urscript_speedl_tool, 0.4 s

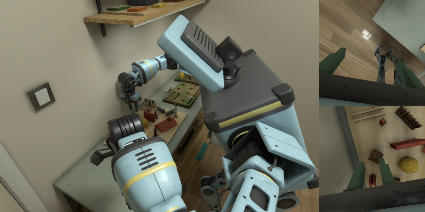R -181 652 950, 7 99 14, 89 0 -45, 31. L -88 497 332, 1 100 0, 9 0 100, 110. Base. Camera 741, -2 56 83, 100 4 0

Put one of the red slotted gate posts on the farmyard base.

speedl(in_tool([-0.153, -0.038, 0.014, 0.01, 0.06, -0.03]), a=5) # right
rq_move(184) # right
speedl(in_tool([0.000, 0.000, 0.000, 0.00, 0.00, 0.00]), a=5) # left
rq_move(0) # left
set_base([0.000, 0.000, 0.000])
